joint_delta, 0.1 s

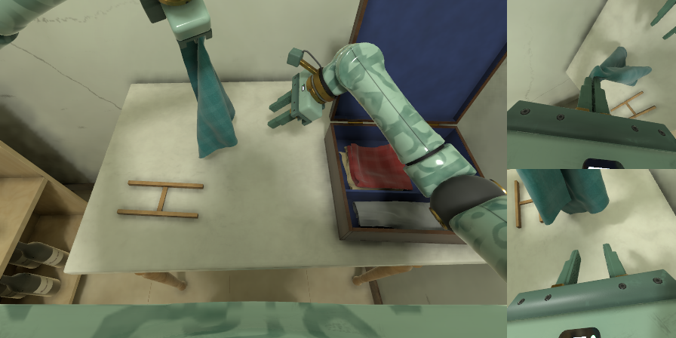R joints 50 19 -37 82 96 -91 -25, 558 -51 132, 14 66 -74, 99 -10 10, 40. L joints 95 25 -71 108 110 -139 60, 534 108 348, 57 13 -81, -72 -39 -57, 2. Torso joints 345. Base. Head 0 58. Camera 133 0 566, 53 0 -85, 0 -100 0

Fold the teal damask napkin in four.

L487503519505498500427502 B500500500
